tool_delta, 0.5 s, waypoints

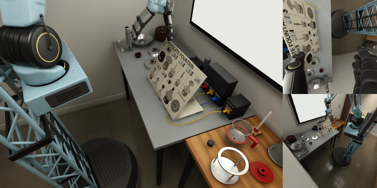R 32 362 739, -26 96 -5, -94 -27 -21, 152, tips 0 -93 176, 30 90 178, 0 91 179, -30 90 178. Base. Camera 1562, -4 72 69, 100 6 0

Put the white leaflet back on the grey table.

done
